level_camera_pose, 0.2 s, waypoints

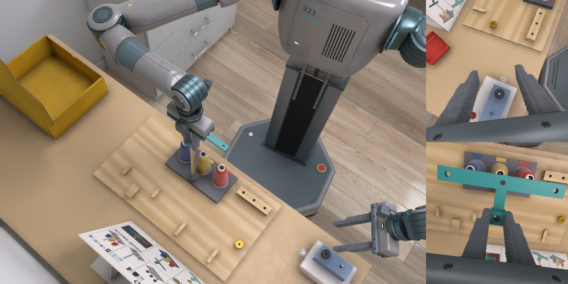R -37 1102 572, 0 100 -1, 78 0 -62, 21. L 377 1143 306, -57 82 9, 14 0 99, 58. Camera 1403, 2 89 46, 100 -2 0
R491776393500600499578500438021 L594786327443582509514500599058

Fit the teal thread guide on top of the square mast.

R491777393500600499578500438000
